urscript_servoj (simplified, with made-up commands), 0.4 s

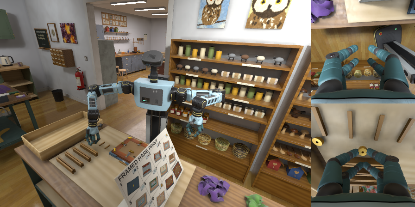R joints 71 71 -86 110 -110 71 141, 473 -328 55, 21 -3 -98, 16 99 0, 14, tips 18 -16 130, 19 14 130, -19 5 130, -19 -5 130. L joints 67 101 -56 132 -79 96 -76, 320 371 212, 0 0 -100, -32 -95 0, 21, tips 18 19 131, 19 -19 131, -19 -19 131, -19 19 131. Torso joints 722. Base. Camera 1159 336 787, -87 -25 -42, -29 96 4
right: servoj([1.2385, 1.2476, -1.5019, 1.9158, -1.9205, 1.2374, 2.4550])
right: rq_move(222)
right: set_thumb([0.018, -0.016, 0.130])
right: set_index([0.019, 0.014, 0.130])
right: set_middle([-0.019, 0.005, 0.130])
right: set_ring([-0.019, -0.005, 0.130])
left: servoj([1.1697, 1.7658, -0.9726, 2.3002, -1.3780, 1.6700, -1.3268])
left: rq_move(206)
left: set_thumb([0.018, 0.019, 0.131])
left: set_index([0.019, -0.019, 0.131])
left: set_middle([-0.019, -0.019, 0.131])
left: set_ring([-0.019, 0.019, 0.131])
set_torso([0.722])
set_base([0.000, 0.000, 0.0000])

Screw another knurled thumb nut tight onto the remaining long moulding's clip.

right: servoj([1.2812, 1.2090, -1.5029, 1.8691, -1.7613, 1.2009, 1.7208])
right: rq_move(255)
right: set_thumb([0.018, -0.004, 0.125])
right: set_index([0.019, -0.006, 0.120])
right: set_middle([-0.019, -0.014, 0.118])
right: set_ring([-0.019, 0.016, 0.118])
left: servoj([1.1676, 1.7666, -0.9755, 2.3010, -1.3807, 1.6659, -1.3272])
left: rq_move(207)
set_torso([0.724])
